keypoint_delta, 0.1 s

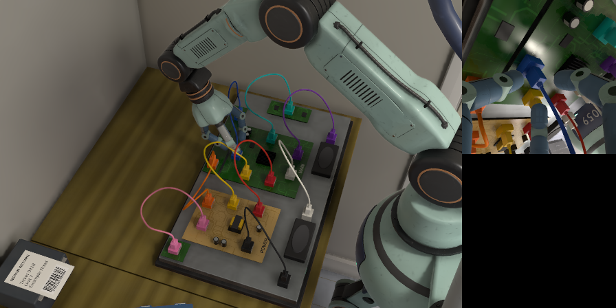R 11 1005 887, 46 87 -18, 84 -49 -21, 34, tips 0 -25 147, 22 12 146, -21 13 146. Base. Camera 1907, 0 76 65, 100 0 0

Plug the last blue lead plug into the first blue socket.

R500501500497501501504497499t500499500i502501500m499501500 B500500500
